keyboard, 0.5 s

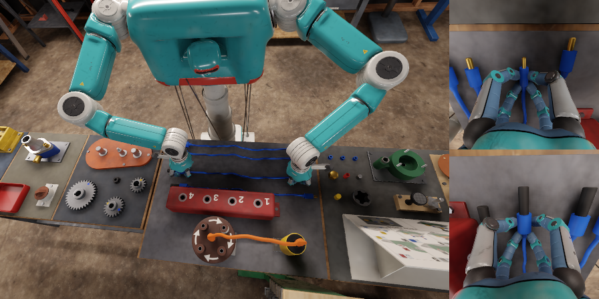R -226 770 310, -13 99 -5, 76 13 63, 24, tips 0 -23 123, 23 0 123, 0 14 124, -13 0 123. L 208 772 267, 15 99 -1, 63 -11 -77, 15, tips 0 15 122, 16 0 122, 0 -14 122, -13 0 122. Base. Camera 1628, -7 89 46, 100 8 0

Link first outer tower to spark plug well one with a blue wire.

R> d4 r9 s1 l1 x21 thumb 0 11 -4 index -16 0 -8 middle 0 -14 -10 ring 15 0 -8 L> a10 r14 s4 k1 q1 j1 x15
